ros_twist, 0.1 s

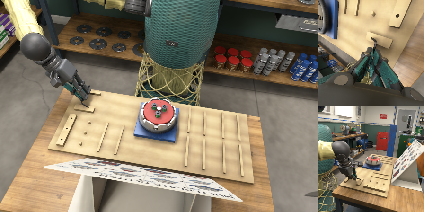R 633 -264 53, -5 53 -85, 6 -84 -53, 5. Camera 1171 104 752, -62 -8 -78, -23 97 8

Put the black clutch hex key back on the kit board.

twist: {linear: {x: 0.001, y: -0.014, z: -0.023}, angular: {x: 0.00, y: 0.00, z: 0.00}}
gripper: {position: 0.000}
